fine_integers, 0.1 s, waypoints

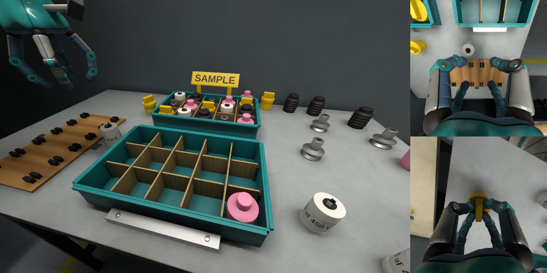R 340 -395 72, -1 0 -100, 39 92 0, 17, tips 0 -14 124, 16 0 124, 0 16 124, -16 0 123. L 391 362 198, 1 0 -100, -69 -72 -1, 56, tips 0 35 123, 35 0 123, 0 -35 123, -34 0 123. Base. Head 14 37. Camera 160 21 284, 78 20 -60, 25 -97 0
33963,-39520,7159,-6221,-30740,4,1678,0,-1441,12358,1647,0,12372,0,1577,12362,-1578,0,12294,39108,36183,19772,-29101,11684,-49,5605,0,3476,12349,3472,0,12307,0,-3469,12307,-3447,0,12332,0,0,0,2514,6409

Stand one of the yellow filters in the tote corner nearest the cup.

34166,-38841,8589,-6225,-30746,17,19,0,-290,11824,-3,0,11542,0,-56,11536,-45,0,11583,39076,36137,19771,-29103,11685,-51,5576,0,3419,12290,3491,0,12255,0,-3479,12301,-3469,0,12279,58,-5,11,2634,6409
